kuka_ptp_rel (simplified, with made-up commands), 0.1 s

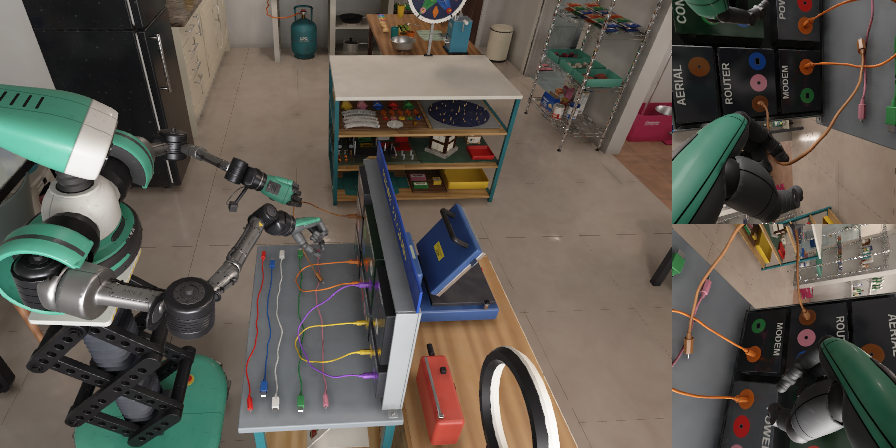R joints 88 16 -90 90 37 -57 13, 590 82 969, 56 -25 -79, 45 89 4, 5, tips 15 32 123, 16 61 125, 6 43 73, -10 40 65, -22 40 59. L joints 30 69 -32 129 24 -68 4, 510 310 973, 41 58 -70, -82 57 0, 16, tips 15 -25 125, 15 -68 126, 6 -44 74, -10 -40 67, -21 -39 60. Torso joints 264. Base. Camera 568 -888 1840, 5 78 -62, 100 -5 2

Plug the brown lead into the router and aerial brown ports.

R: PTP_REL {A1 -1.20, A2 -3.93, A3 -0.44, A4 -4.39, A5 -1.00, A6 -1.78, A7 3.56}
R: GRIP(9.8)
R: SET_index({index_x -0.6, index_y 2.6, index_z 0.4})
L: PTP_REL {A1 0.07, A2 0.10, A3 0.10, A4 0.08, A5 0.15, A6 -0.05, A7 -0.01}
L: GRIP(15.2)
SET_torso({t1 -0.8})
